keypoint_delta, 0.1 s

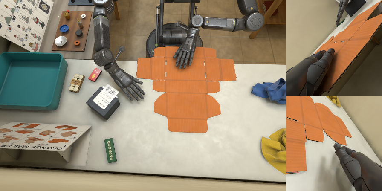R -115 942 434, 9 99 -7, 75 -11 -65, 29, tips 56 104 74, 27 144 97, 5 153 102, -18 145 97, -40 122 86. L 192 993 623, -7 90 -42, 38 42 82, 30, tips 55 -104 74, 27 -144 96, 4 -153 102, -17 -145 97, -40 -123 85. Base. Camera 1709, -4 93 38, 100 4 0

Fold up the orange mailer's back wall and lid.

R505513494506499493501498501t500500500i500500499m500500500r500500500l500500500 L498520512499488466500476473t500500500i500500500m500500500r500500500
